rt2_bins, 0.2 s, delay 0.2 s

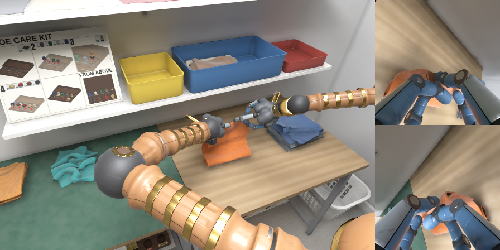R 867 -82 197, 68 34 -65, -69 0 -72, 2, tips 0 -8 177, -20 0 142, -1 14 177, -62 0 179. L 859 112 183, 68 -34 -65, 69 0 72, 2, tips 0 6 177, -20 0 142, -1 -15 178, -62 0 179. Base. Camera 79 498 920, 73 -26 -64, -33 -94 1

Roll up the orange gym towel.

0 135 128 116 128 125 128 255 128 128 128 128 128 128 128 128 128 128 128 128 136 128 115 128 125 128 255 128 128 128 128 128 128 128 128 128 128 128 128 128 128 128
